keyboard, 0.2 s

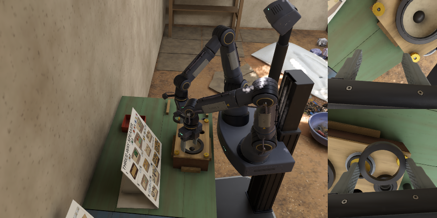R 95 1050 1281, -1 100 0, -18 0 98, 76. L 126 1010 1015, 0 100 0, 77 0 64, 66. Base. Camera 1209, 0 61 79, 100 -1 0

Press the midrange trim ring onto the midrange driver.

R> d19 f8 s33 q1 x10
